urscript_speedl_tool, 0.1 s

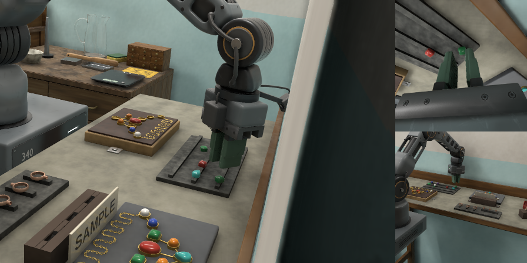R 83 268 636, -1 100 0, 56 0 -83, 16. Camera 1166, 5 34 94, 99 -14 0

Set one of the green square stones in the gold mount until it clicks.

speedl(in_tool([0.003, 0.006, 0.073, 0.00, 0.00, 0.00]), a=5)
rq_move(203)
